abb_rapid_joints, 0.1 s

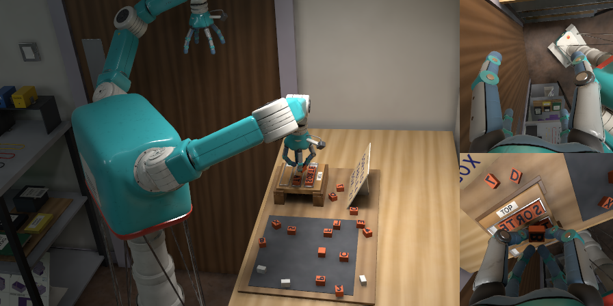R joints 109 54 -107 95 -63 65 76, 491 -191 138, 1 8 -100, -91 41 3, 20, tips 0 -22 123, 24 0 122, 0 12 118, -12 0 118. L joints 126 72 -88 85 -56 111 -47, 420 301 419, 0 0 -100, 0 -100 0, 126, tips 0 73 123, 73 0 123, 0 -73 123, -73 0 123. Torso joints 443. Base. Camera -295 -1533 1092, 33 80 -50, 89 -44 -11
T_ROB_R: MoveAbsJ [108.9,54.1,-106.9,94.7,-63.4,65.1,76.1], vmax, fine, tool0;
T_ROB_R: g_MoveTo 20.4;
T_ROB_R: Set_thumb [0.0,-22.1,122.9];
T_ROB_R: Set_index [23.5,0.0,122.5];
T_ROB_R: Set_middle [0.0,11.7,118.1];
T_ROB_R: Set_ring [-11.8,0.0,118.1];
T_ROB_L: MoveAbsJ [126.4,71.8,-87.7,84.6,-55.6,111.0,-46.8], vmax, fine, tool0;
T_ROB_L: g_MoveTo 126.1;
T_ROB_L: Set_thumb [0.0,72.7,123.1];
T_ROB_L: Set_index [72.8,0.0,123.1];
T_ROB_L: Set_middle [0.0,-72.8,123.1];
T_ROB_L: Set_ring [-72.8,0.0,123.1];
Set_torso [443.4];
Set_base [0.0,0.0,0.0];

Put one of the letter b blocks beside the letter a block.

T_ROB_R: MoveAbsJ [109.5,50.1,-109.0,89.9,-59.1,63.7,100.0], vmax, fine, tool0;
T_ROB_R: g_MoveTo 6.0;
T_ROB_R: Set_thumb [0.0,-14.6,119.8];
T_ROB_R: Set_index [11.1,0.0,117.6];
T_ROB_R: Set_middle [0.0,11.4,118.0];
T_ROB_R: Set_ring [-11.5,0.0,117.9];
Set_base [0.2,0.0,0.0];
